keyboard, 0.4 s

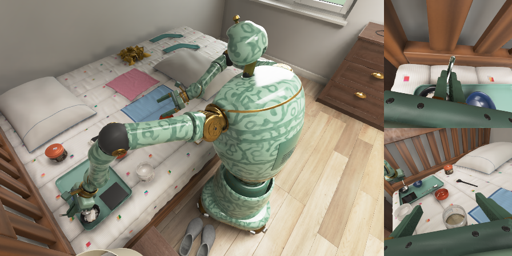R -149 712 744, -90 32 -31, -32 0 95, 110. L -475 820 234, -60 66 -45, -59 1 80, 7. Base. Camera 923, 2 76 65, 100 -2 0

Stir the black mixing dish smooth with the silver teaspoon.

L> d6 r6 s6 k4 e16 j7 x7
